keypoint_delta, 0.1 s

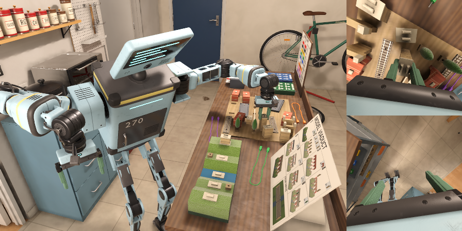R -325 573 642, 0 100 0, -84 0 -54, 110. L 465 701 1215, -1 100 1, -100 -1 8, 29. Base. Camera 788, -2 48 88, 100 5 0

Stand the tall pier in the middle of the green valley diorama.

R500500500 L500471500529500498471500502 B500500500
